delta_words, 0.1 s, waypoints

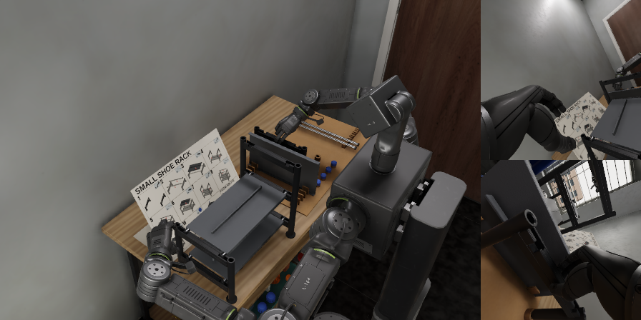R 163 1251 1509, -43 89 11, -56 -17 -81, 15, tips 13 26 105, 18 53 105, 4 54 106, -8 34 56, -18 33 50. L -168 1009 823, 20 75 63, 26 58 -77, 41, tips 9 -5 104, 18 -59 105, 3 -59 105, -8 -34 56, -18 -33 50. Base. Camera 1407, 0 67 74, 100 0 0

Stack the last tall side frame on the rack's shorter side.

R up 22 near 1 cw 1 close 15t502520492i499490497m500491496r500500500l501500499 L right 0 tipleft 1 open 1t500500499i500500499m500499500r500500499l500500499 B500500500
